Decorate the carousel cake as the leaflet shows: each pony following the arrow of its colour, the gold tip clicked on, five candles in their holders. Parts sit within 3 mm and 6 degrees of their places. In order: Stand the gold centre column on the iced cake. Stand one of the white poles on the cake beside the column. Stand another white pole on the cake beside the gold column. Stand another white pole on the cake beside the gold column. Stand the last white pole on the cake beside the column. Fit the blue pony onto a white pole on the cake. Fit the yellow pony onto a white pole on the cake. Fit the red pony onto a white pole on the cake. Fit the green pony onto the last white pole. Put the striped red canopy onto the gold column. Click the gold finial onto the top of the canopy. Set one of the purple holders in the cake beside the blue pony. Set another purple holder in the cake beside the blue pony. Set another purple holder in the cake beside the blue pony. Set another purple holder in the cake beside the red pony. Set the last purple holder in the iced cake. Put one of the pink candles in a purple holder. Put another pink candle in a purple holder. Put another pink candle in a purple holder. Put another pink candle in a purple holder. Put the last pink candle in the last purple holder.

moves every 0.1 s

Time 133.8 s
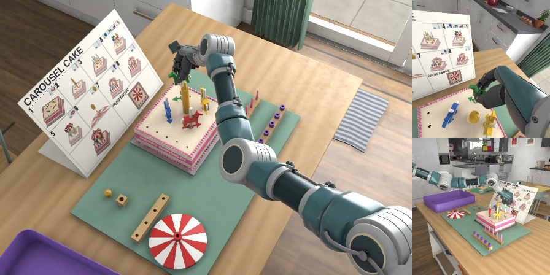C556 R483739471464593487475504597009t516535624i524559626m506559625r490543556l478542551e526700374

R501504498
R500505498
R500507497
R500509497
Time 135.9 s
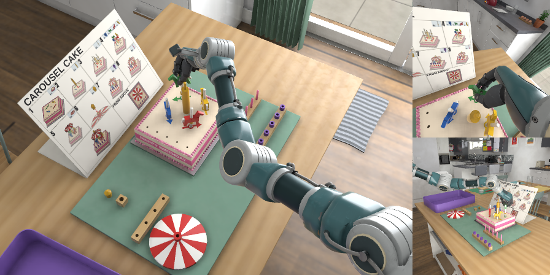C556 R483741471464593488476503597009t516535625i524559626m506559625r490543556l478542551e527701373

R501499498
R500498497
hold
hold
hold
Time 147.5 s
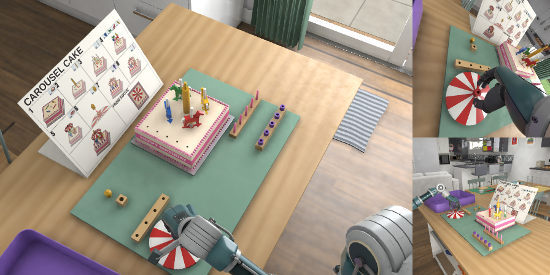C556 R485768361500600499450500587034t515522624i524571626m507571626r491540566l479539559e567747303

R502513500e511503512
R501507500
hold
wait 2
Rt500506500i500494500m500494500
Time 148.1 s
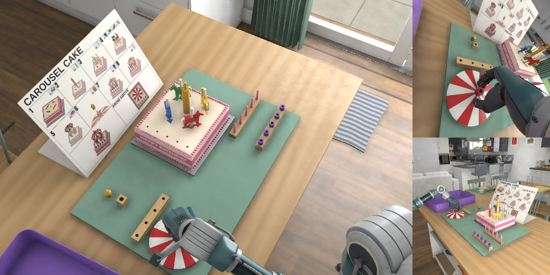C556 R485771361500600499450500587034t515522624i524571626m507571626r491540566l479539559e570748306

hold
Rt500506500i500494500m500494500
Rt500505500i500494500m500494500
Rt500504500i500494500m500494500
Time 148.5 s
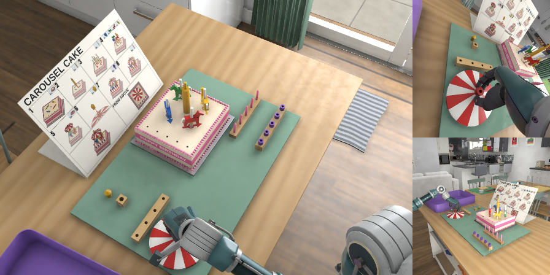C556 R485771361500600499450500587020t515529624i524564626m507565626r491540566l479539559e570748306

Rt500504500i500494500m500494500
Rt500499500i500495500m500493500
Ri499499499m500493499
Rt500506499i499496499m500497499
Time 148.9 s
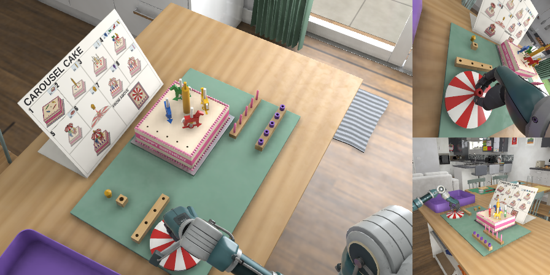C556 R485771361500600499450500587016t515527625i524559626m507558626r491540566l479539559e570748306

Rt501514497i499495499m499498498r499500498l500501499
Rt502519495i499493498m499496497r500500497l500500497
Rt502518495i498492497m499495497l501500497
Rt502517495i498491497m500492497r500500497l501500497
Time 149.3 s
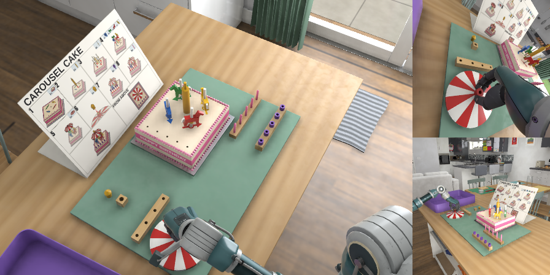C556 R485771361500600499450500586013t515531625i524558626m506559625r490540563l479539557e570748306

Ri498491497r500500497
Rl500500498
Rm500493497r500500497l500500498
hold
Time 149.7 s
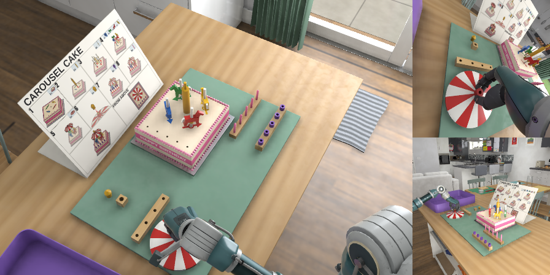C556 R485771361500600499450500586013t514530625i524558626m506559626r491540560l479539554e570748306

R501493500r500501497l500501498e501501509
R501479502e501502524
R501465510500498501500e499501544
R502456521500497501500r499501499l500501499e496498559
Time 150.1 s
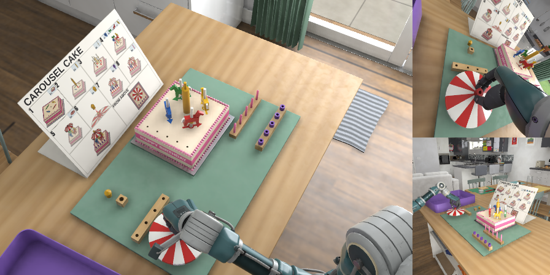C556 R485762363499600500448500586013t515530625i524558626m507559626r491541558l479540552e570748315

R503455532500495500500e490494557
R502458540500494500500e484491547
R502464545499493500500r500501499l500501499e483489541
R503468547499492500500
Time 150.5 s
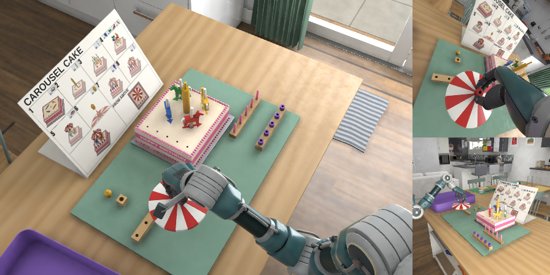C556 R485746380499600499441501581013t515530625i524558626m507559626r490542557l478542551e565745335

R503471549500492500500
R503472551500492500500
R503472551500493501500
R503472550500493501500
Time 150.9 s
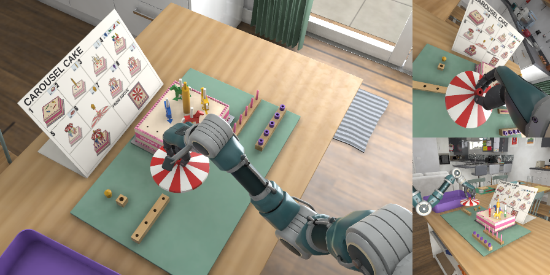C556 R486735402499600498432501574013t515530625i524558626m507559626r490542556l478542551e560738351

R503472550501492500500
R503472550501492500500
R503472550501493501500
R503472549500493501500
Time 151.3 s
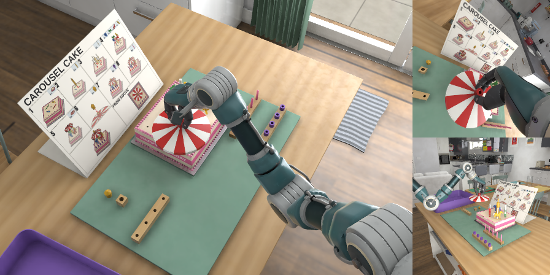C556 R486724423499600499424500565013t515531625i524558626m507559626r490542556l478542551e555728366

R503472550500492500500
R503473550501492500500
R503476550501492500500
R503481549501493501500
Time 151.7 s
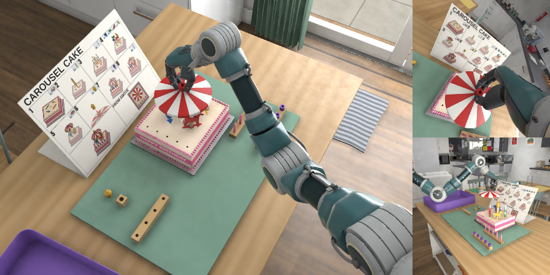C556 R487713444499600498417500556013t515531625i524558626m507559626r490542556l478542551e550714379

R503490544500494501500
R503503535501495500500i498490496m499494498r500501499
R502513523501496500500
R502519512
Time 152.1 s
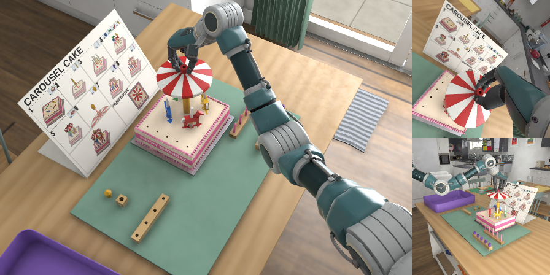C556 R488715458498600498413500550012t515531625i524558626m506559626r490543556l478542551e548702385

R501516503
R501509499
hold
hold
hold
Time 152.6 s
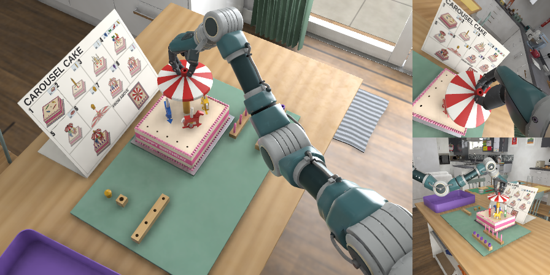C556 R488719458498600498413499550012t515531625i524558625m506559626r490543556l478542551e548704384

hold
hold
R500499497
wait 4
R500501498
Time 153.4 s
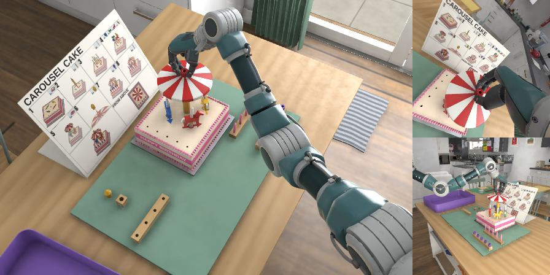C556 R488719458498600498413499550012t515531625i524558625m506559626r490543556l478542551e548704384

R500504498501500500500
R500505497502500500500
R500505497
R500505497501500500500
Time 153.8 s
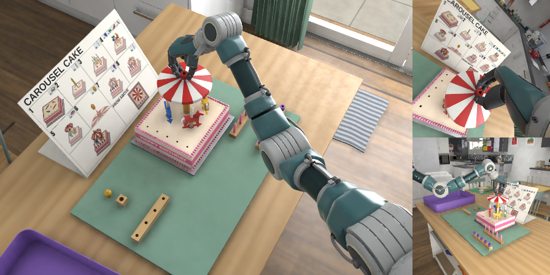C556 R487721457498600500413499550012t515531625i524558625m506559626r490543556l478542551e549706383

R500505497501500500500
R500505497502500500500
R500505498
R501506499
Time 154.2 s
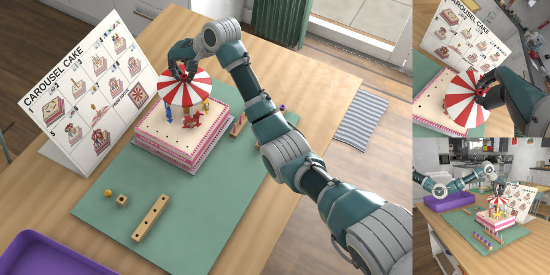C556 R487724457498600502413498550012t515531625i524558625m506559626r490543556l478542551e549708382

R501506499
R501505498
R500504498
R500503499
